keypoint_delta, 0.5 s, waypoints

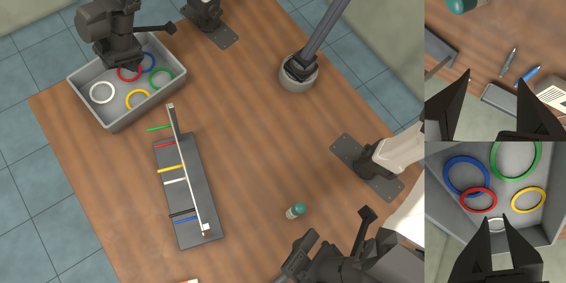R -203 776 497, -26 95 -19, 57 -1 -82, 24. L 199 717 18, -39 92 0, 64 27 -72, 75. Camera 845, 1 94 34, 100 -1 0

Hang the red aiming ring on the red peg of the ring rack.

R495547496504501499508501502
